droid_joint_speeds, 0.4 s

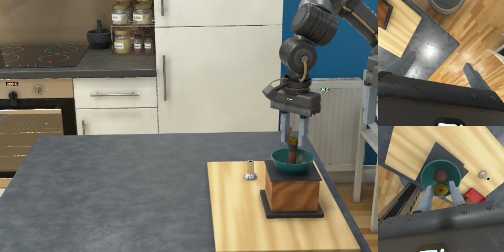R joints -29 137 38 129 -61 28 -39, 406 -342 1102, 1 0 -100, 39 -92 0, 37. L joints 159 -5 -138 94 -26 65 -162, 457 26 1259, 0 0 -100, 0 100 0, 110. Torso joints 736. Camera 1205 770 1623, -40 -85 -34, -90 43 -2

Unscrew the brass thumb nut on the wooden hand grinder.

[-0.02, -0.01, 0.03, -0.01, -0.02, 0.00, 2.21, 0.66, 0.00, 0.00, 0.00, 0.00, 0.00, 0.00, 0.00, 0.00, 0.000]
